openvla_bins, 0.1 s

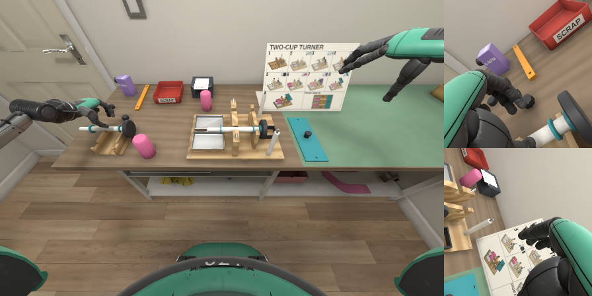R 348 -159 357, 6 24 97, -69 -69 22, 96, tips 15 -12 123, 21 106 124, 4 106 125, -13 107 122, -28 104 102. L -462 -114 599, 0 40 92, -1 92 -40, 37, tips 15 -21 124, 24 -73 125, 6 -73 125, -10 -40 66, -22 -39 59. Base. Head 0 46. Camera 494, 0 -62 -78

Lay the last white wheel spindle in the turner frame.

128 128 128 128 128 128 255 128 128 128 128 128 128 128 128 128 128 128 128 128 128 128 128 128 128 128 128 128 99 128 128 128 128 128 128 128 128 128 128 128 128 128 128 128 128 128 128 128 128
